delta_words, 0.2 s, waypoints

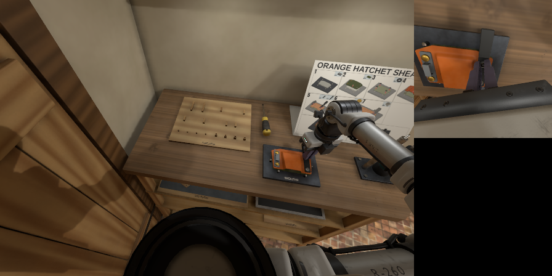R 373 588 368, 0 100 1, 99 -1 16, 7. Base. Camera 639, 0 79 61, 100 0 0

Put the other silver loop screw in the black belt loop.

R left 1 cw 25 close 7 B500500500
